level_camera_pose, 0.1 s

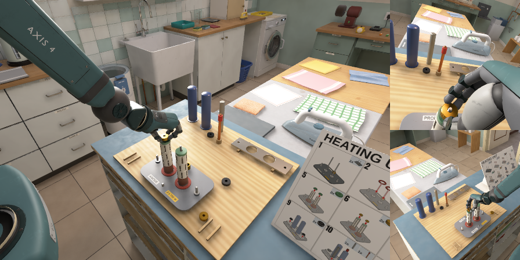R -99 405 519, -12 91 39, 95 -1 31, 16, tips 8 29 123, 24 60 125, 6 61 125. Base. Camera 592, -1 60 80, 100 2 0
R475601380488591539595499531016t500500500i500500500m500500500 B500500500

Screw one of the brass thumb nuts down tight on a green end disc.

R475602380487592538595500531023t499496500i499504500m499504500
